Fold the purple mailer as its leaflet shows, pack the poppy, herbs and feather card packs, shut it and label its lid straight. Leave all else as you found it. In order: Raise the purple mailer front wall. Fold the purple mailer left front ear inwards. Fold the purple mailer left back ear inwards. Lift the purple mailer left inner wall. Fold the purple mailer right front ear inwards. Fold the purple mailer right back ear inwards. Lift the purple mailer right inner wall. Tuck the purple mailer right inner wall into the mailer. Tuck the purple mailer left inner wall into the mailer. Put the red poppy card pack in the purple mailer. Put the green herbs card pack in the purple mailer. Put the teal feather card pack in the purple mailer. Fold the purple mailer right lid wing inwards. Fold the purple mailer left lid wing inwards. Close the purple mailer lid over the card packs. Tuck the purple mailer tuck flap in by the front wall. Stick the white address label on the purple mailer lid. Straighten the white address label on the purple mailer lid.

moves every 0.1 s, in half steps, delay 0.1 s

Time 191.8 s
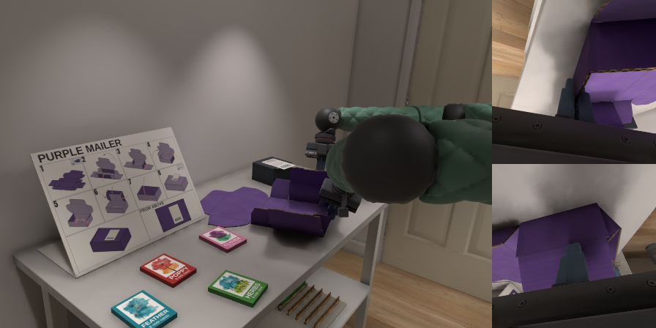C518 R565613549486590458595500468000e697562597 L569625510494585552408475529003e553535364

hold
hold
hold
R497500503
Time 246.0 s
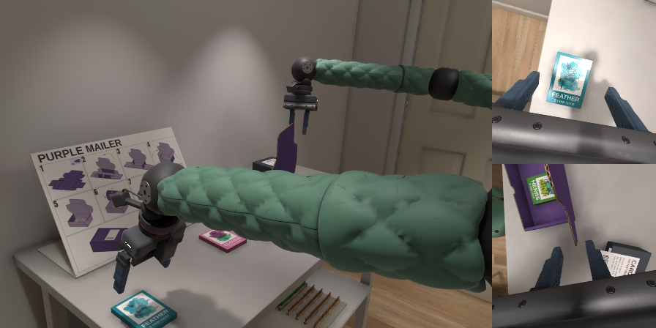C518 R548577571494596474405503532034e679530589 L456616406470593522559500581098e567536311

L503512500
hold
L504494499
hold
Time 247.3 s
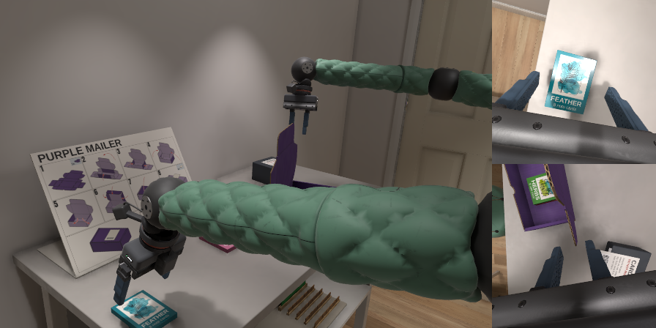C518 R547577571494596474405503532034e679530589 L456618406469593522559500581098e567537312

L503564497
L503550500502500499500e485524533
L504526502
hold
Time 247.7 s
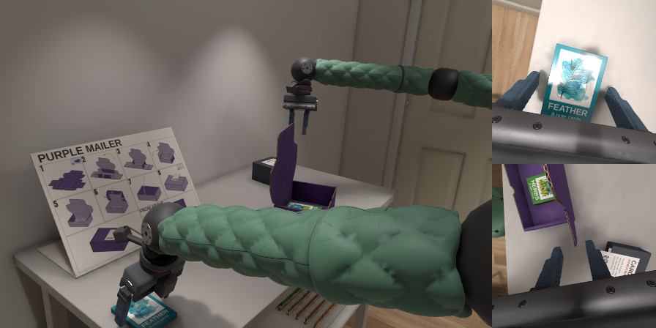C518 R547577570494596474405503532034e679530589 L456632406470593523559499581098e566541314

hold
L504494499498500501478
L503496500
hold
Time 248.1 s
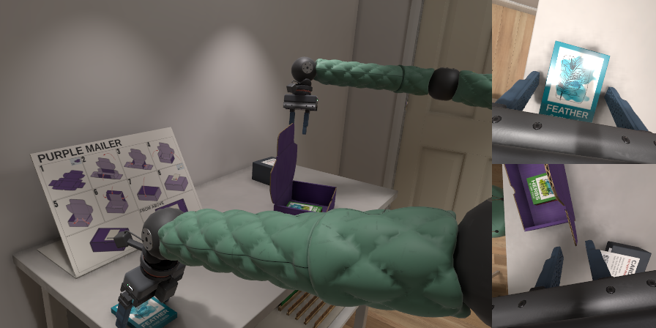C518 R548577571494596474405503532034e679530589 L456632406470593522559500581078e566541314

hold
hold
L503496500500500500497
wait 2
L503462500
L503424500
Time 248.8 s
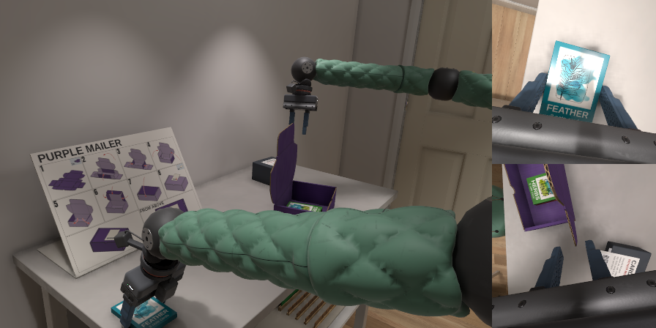C518 R547577571494596474405503532034e679530589 L456632406470593522559500581077e566540314

L505396503
L512392508e496472508
L530408524500498500500e498472507
L552434545500496500500e496476511
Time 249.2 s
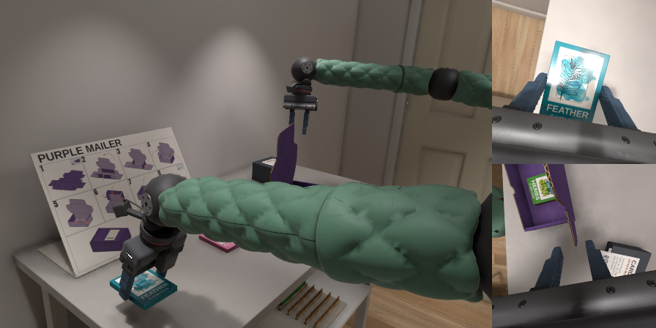C518 R548577571494596474405503532034e679530589 L457611407470593522559500581077e568533310

L573466567500496500500e489486522
L587486581500496500500e488494526
L593494584500496500500e484498531
L597496586500496500500e484494534
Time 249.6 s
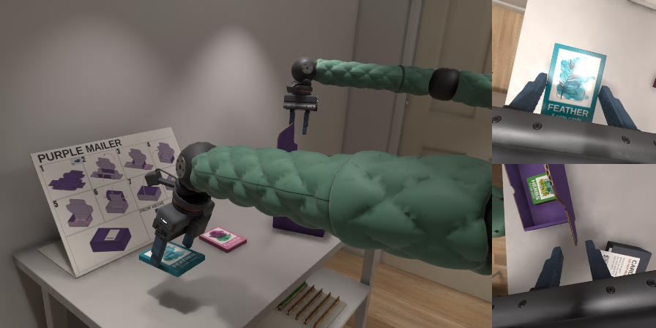C518 R547577571494596474405503532034e679530589 L476605424469593521556500583077e567530311

L597496583500496500500
L597494583500496500500
L597494586502494499500
L594496586e474494560
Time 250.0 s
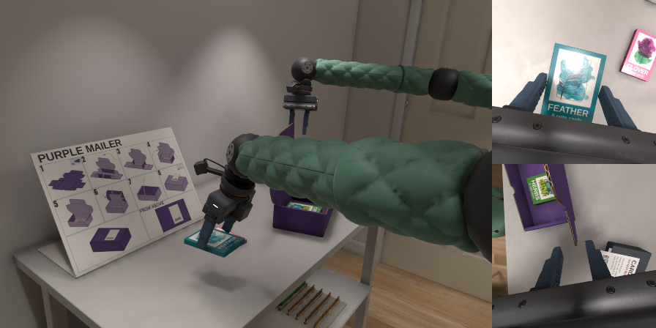C518 R547577571494596474405503532034e679530589 L493605440468592520553500585077e565528317

L595496588499496498500e472492570
L597494586499496498500e473492571
L595496585500496500500e474496573
L594494583500494500500e474500581
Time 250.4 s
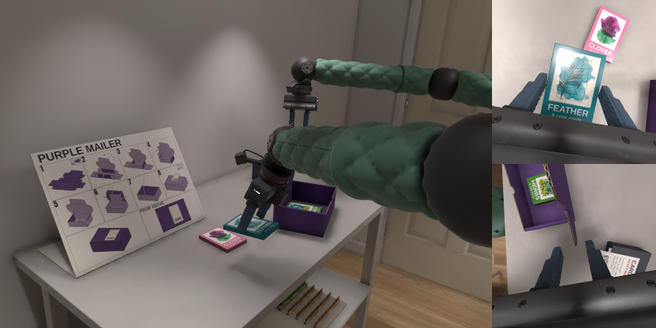C518 R547577571494596474405503532034e678530589 L513605458468593519550500587077e560526328

L592496587500494500500e472500592
L586496592500494500500e474496601
L570498601500494500500e476498613
L558502608500494500500
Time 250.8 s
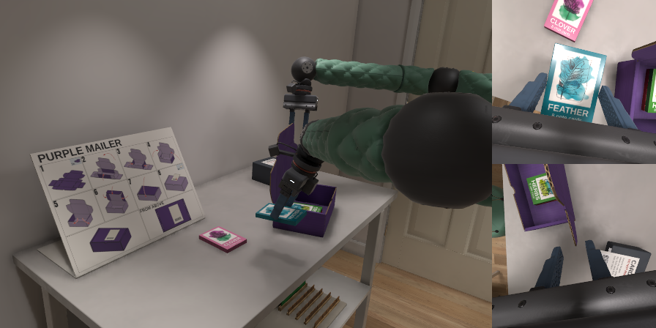C518 R548577571494596474405503532034e678530589 L532605477467593517546500589077e556524348

L550502614502492499500
L548504618502490499500
L544504617500492500500e495512639
L545502618500492500500e502512641
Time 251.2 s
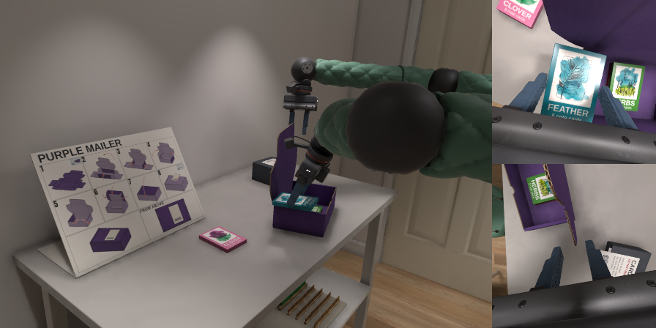C518 R547577571494596474405503532034e678530589 L542606502466593515540500592077e553525374

L545502615501490502500e509514637
L543504607501492502500
L528500565
L509496521
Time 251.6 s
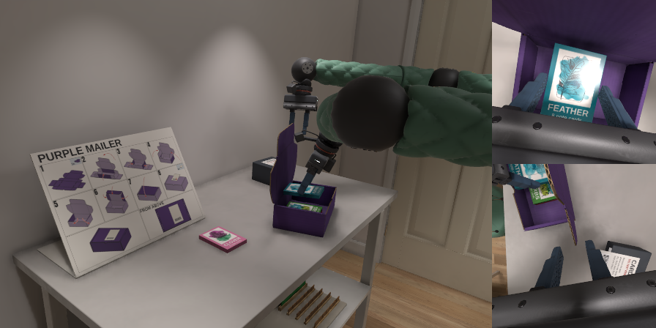C518 R548577571494596474405503532034e678530589 L551608526465593513535500594077e555525397

hold
hold
hold
hold
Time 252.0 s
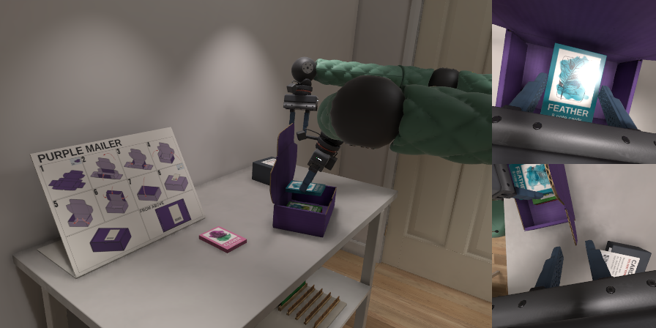C518 R548576571494596474405503532034e679530589 L551608527465593513535500594077e555525397

hold
L500498497500498500500
hold
hold
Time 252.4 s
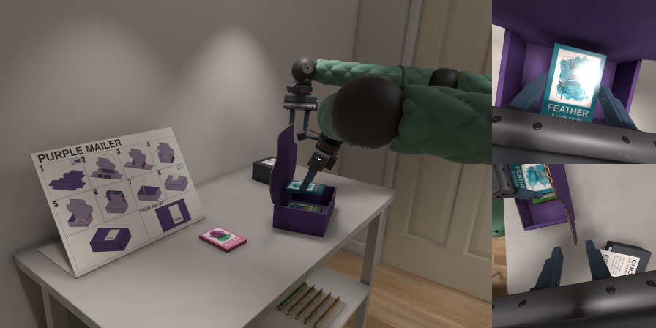C518 R548577571494596474405503532034e679530589 L551608527465593513534500594077e555525397

hold
hold
L497526497
L493554498
L495564497
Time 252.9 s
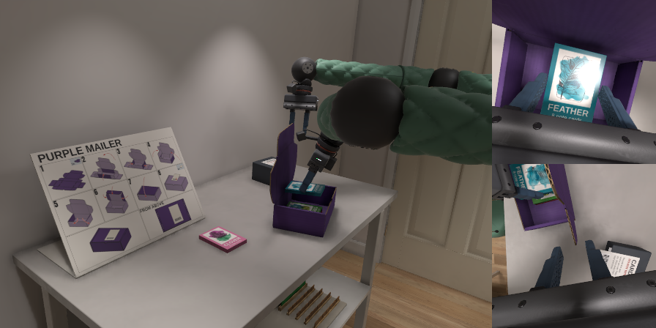C518 R548577571494596474405503532034e679530589 L550612527465593513534500594077e555529398

L497554497
L500544497
L503534497500500500517
L503516497
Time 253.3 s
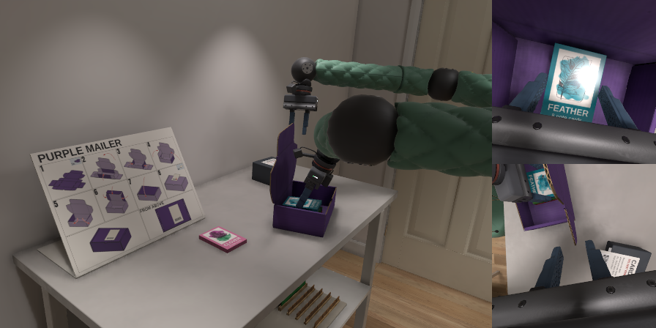C518 R548577571494596474405503532034e679530589 L549624527465593513534500594077e555534399

hold
hold
hold
hold
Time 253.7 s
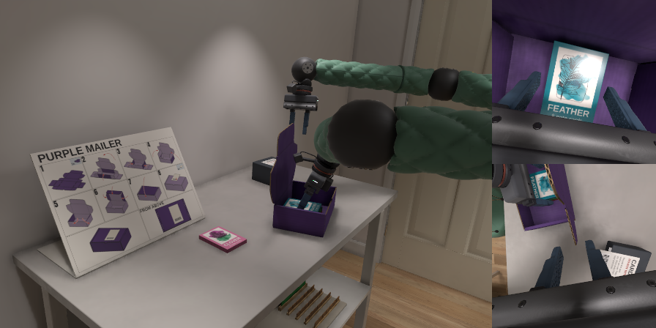C518 R548577571494596474405503532034e679530589 L550625527465593513534500594094e555535399

L500496497
hold
hold
L502450496500498500500
L502402493502494499460
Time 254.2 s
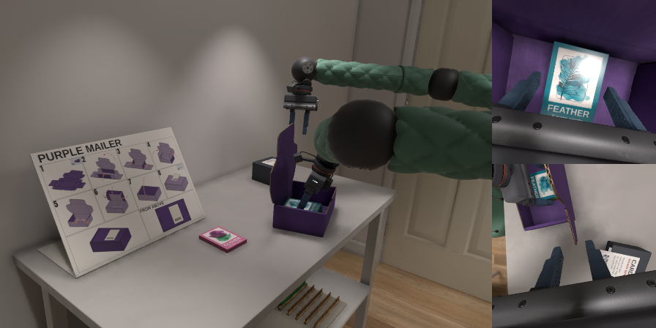C518 R548577571494596474405503532034e679530589 L550622526465593512533500594094e555533399

L503384479505482493460e499452480
L507396461506468485460
L506404441509448477460
L507412427513434471471
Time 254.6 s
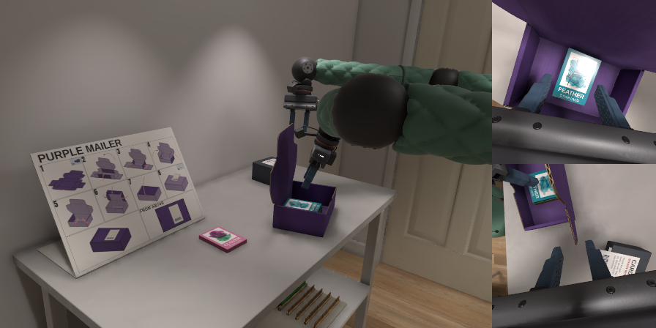C518 R548576571494596474405503532034e679530589 L551599519472595509510493599054e554523389

L504416419513426469500
L498422424513426469500
L471434436515426467500e498502437
L446450446515426467500
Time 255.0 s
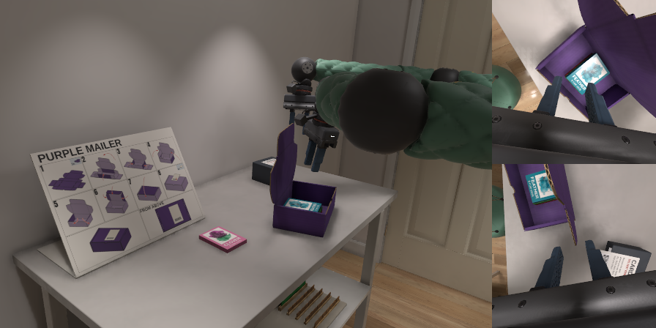C518 R548577571494596474405503532034e679530589 L548583504490599509455487588036e554521372

L420468457513428469500
L404478462513426466500
L397480466515428467500
L404480468513432471500
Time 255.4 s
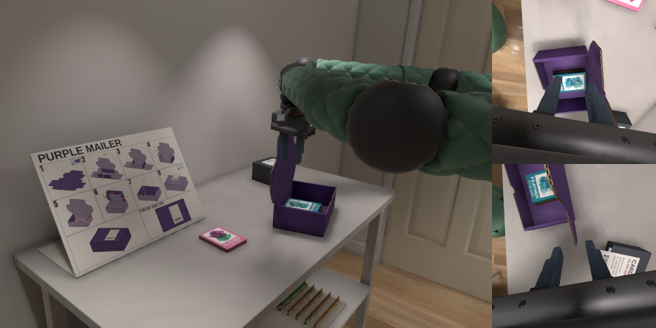C518 R547577571494596474405503532034e679530589 L529578496507598519414496551036e553525361

L439484480509458482500
L481490492503484495500
L504496502
hold
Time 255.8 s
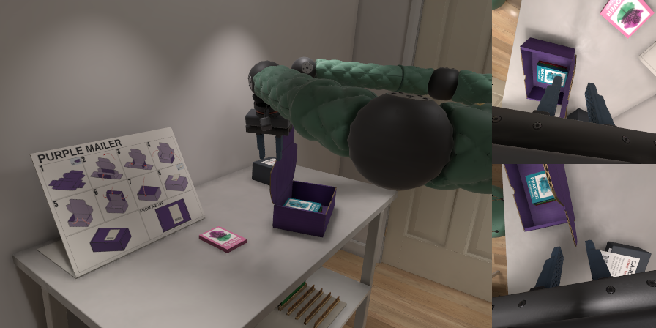C518 R548577570494596474405503532034e679530589 L521576493511597524406502533036e554527358

hold
hold
L504498502
hold
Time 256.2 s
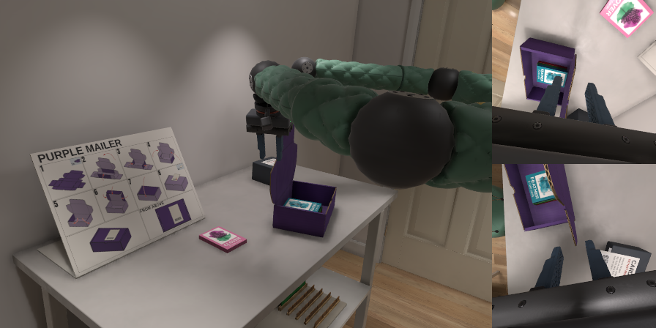C518 R547577571494596474405503532034e679530589 L521576493510597524406502533036e554527358

hold
hold
R505518493501502502500 L505518509
R505540488504504505500 L506540516501502502500e495520532
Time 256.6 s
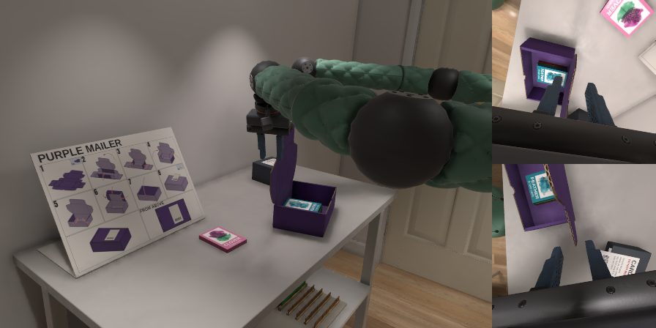C518 R548578570494596474406503533034e679530589 L521578494510597524406502533036e553527359

R503552487 L507552518
R501550489 L506552516500500503500
R500552484e481530487 L506552513500500503500
R499546486 L507546512
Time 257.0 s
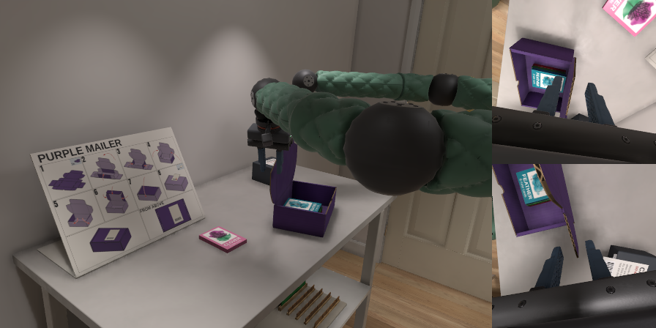C518 R548590567492597475406501534034e680536590 L522590498509597524406501534036e553531362

R500524490 L507528505
R502506496
hold
R504496502501500502466 L503494500500500500465
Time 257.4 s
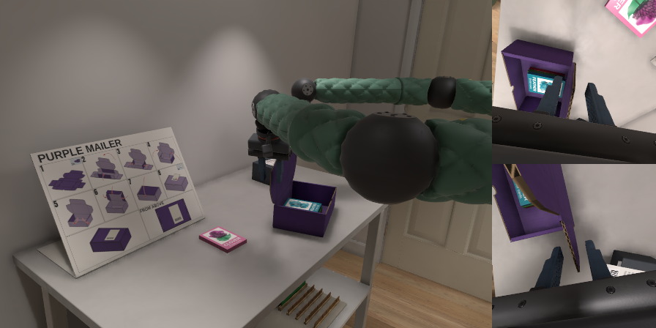C518 R547594566492597475406501534034e679537590 L522593498509597524406500534036e553533362

hold
hold
L503498500
hold
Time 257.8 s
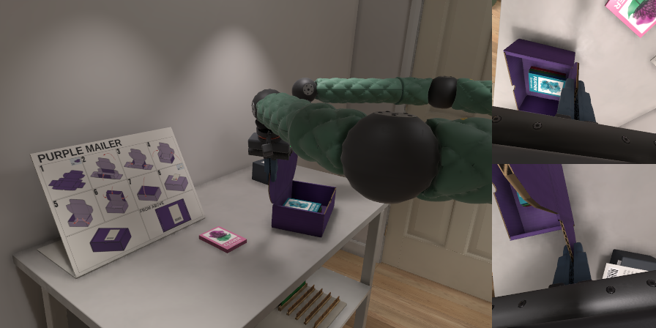C518 R547594566492597476406500534002e679537590 L522593498509597524406501534002e553533363

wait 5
R502496496
hold
hold
R502496499
hold
R503496497498506501500 L506498501500494500500
R514496491500538500500 L516498497500464500500
R523496484500570500500e528498516 L529500497500430500500
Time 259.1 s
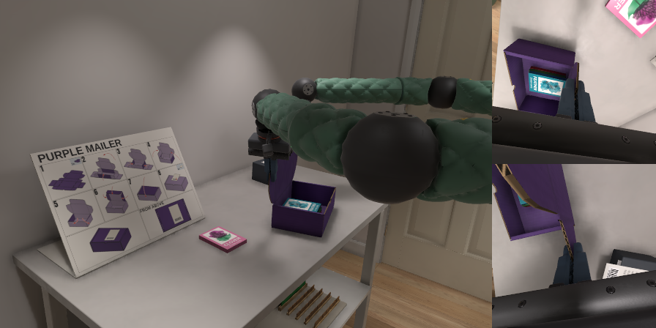C518 R547594566491597476408500538002e682537591 L523593498508597524405501530002e553533361

R526498478500586500500e528490516 L534500501501412502500
R524498475500590500500e519488510 L535502505500410500500e500484516
R518500472498590501500e509492505 L532502510500410500500
R514500470500586503500e496486498 L530502514501414502500
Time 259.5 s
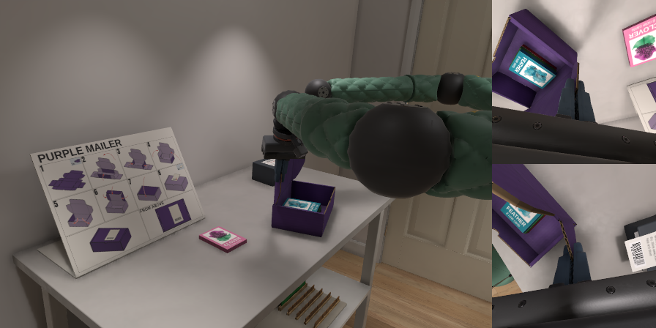C518 R553594562478597487449500586002e690533596 L529593498491596525405500468002e553527360

R512500467500584503500e489482493 L530502517501416502500
R509500467500582503500 L528504518503416503500
R507502468499578506500 L526504520504420505500
R507504471499570511500 L524506519506430508500
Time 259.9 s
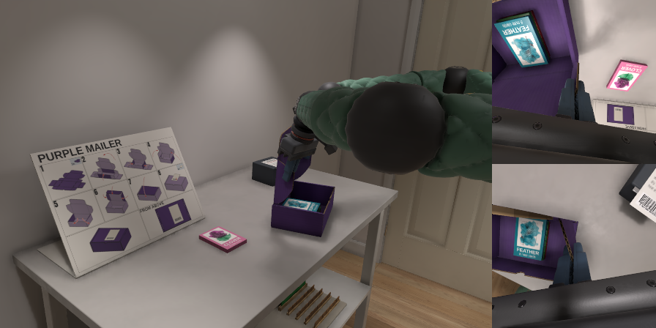C518 R554594556471596504509499600002e690528595 L535594502475595516443499418002e553524368

R512508474502554522500 L526512512511448517500
R522516479507532533500e519514510 L531518503515470531500
R533524483516512544500 L535528492517488543500
R535530486519500552500e547542523 L537534488519498552500e498522510
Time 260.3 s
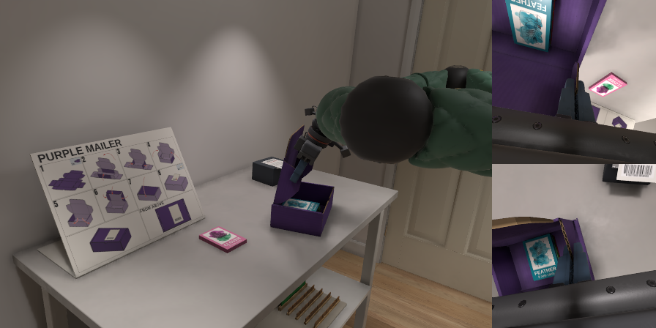C518 R557597551455587519541502591002e696530598 L540596504454587515472501404002e553524371

R534538488522496555500e546554524 L533540486520502556500e497528513
R528538490522496552500 L527542488518502553500
R521532491517498543500 L521536491513502544500
R511516494509498524500 L513520494507502525500
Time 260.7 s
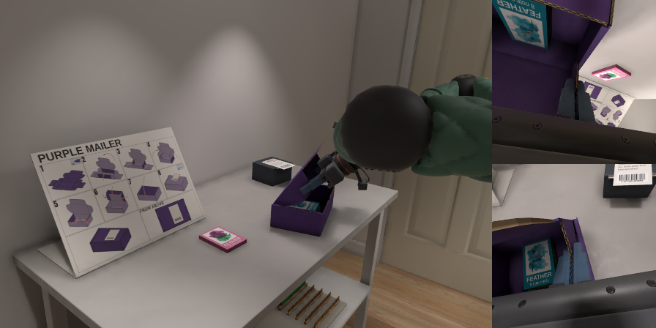C518 R564605549425560529539504592002e707543603 L546604501425560526470503405002e553530373

hold
R501494494
hold
R502496496502500499524
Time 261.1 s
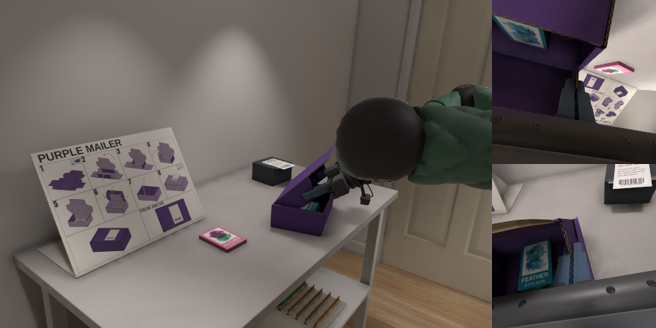C518 R565606549422555530538504592002e708545603 L547606501421555527469503405002e553531374

hold
hold
hold
R513488494e501494502
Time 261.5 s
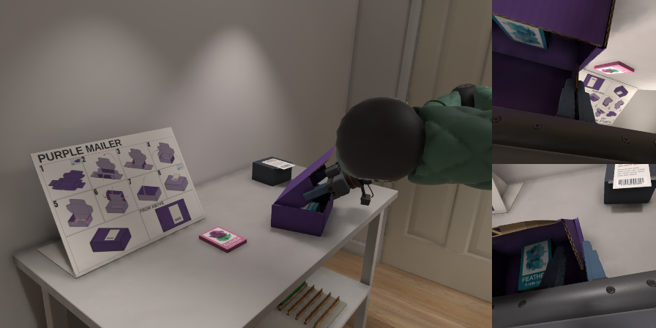C518 R565606549422555530538503592026e707545603 L547606501421555527469503405002e553531374

R543466483e519486508
R566452492502498499500e543476514
R565458535505494496500e566468521
R541466572511484488514e568454517
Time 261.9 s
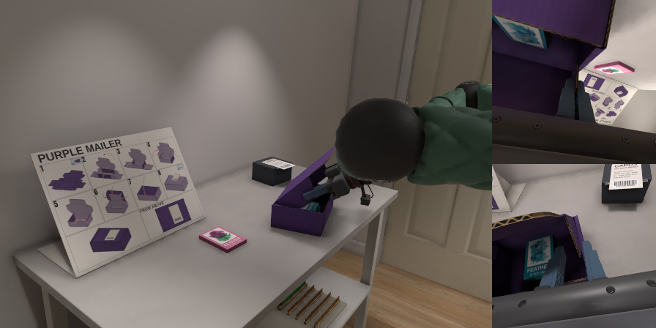C518 R574600548422555530537502593026e717539606 L547606501421555527469503405002e553531374

R508474579524468470500e534428506
R478472565534454456500e487396490 L500500497501500502500
R461476547539448453500 L499506496504500507500
R458478537539450456530 L501508494506500511500
